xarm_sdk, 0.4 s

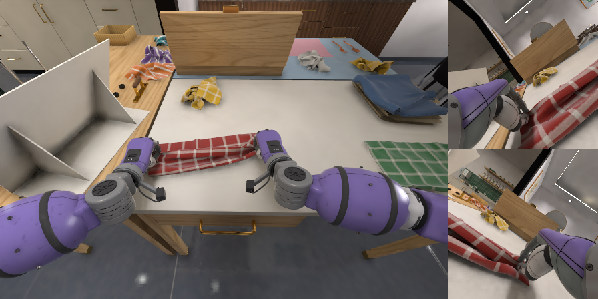R 547 -109 826, 57 4 -82, 82 7 57, 0, tips 16 44 122, 22 57 125, 4 54 124, -12 52 122. L 518 212 826, 57 3 -82, -82 -4 -57, 0, tips 15 -43 122, 21 -56 125, 4 -55 124, -12 -52 122. Base. Head 0 50. Camera 180 0 1249, 64 0 -77, 0 -100 0
right.set_servo_cartesian([546.7, -109.1, 826.0, 145.1, 0.2, 94.8])
right.set_gripper_position(0)
right.move_thumb(16.2, 43.8, 121.9)
right.move_index(21.5, 56.6, 124.9)
right.move_middle(4.0, 53.7, 123.9)
right.move_ring(-12.4, 51.9, 121.5)
left.set_servo_cartesian([518.3, 211.7, 826.4, -145.4, 0.0, -87.1])
left.set_gripper_position(0)
left.move_thumb(15.3, -43.0, 121.8)
left.move_index(20.7, -56.5, 124.9)
left.move_middle(3.7, -55.5, 123.5)
left.move_ring(-12.5, -52.5, 121.7)
base.move(0.0, 0.0, 0.0)
head.move(-0.1, 50.0)

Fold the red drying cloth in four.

right.set_servo_cartesian([550.2, -109.2, 825.7, 145.0, 0.2, 94.7])
right.move_thumb(16.8, 53.1, 118.2)
right.move_index(20.6, 47.8, 121.7)
right.move_middle(4.2, 51.9, 123.0)
right.move_ring(-12.4, 52.3, 121.5)
left.set_servo_cartesian([520.7, 211.1, 825.8, -144.9, 0.0, -87.1])
left.set_gripper_position(1)
left.move_thumb(17.2, -51.9, 117.8)
left.move_index(20.5, -48.3, 121.6)
left.move_middle(3.9, -54.3, 123.0)
left.move_ring(-12.5, -52.9, 121.7)
head.move(0.0, 49.8)
